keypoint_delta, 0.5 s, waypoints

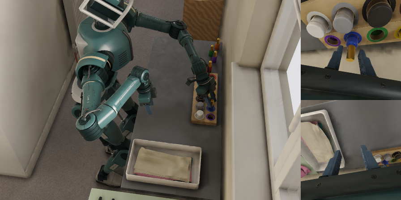R 2 1197 1023, 21 98 -2, 10 0 100, 46. L 312 1327 1170, 38 89 -26, 59 -1 81, 36. Base. Camera 1399, 0 75 67, 100 0 0

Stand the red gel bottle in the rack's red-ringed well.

R500500500 L477463515 B500500500
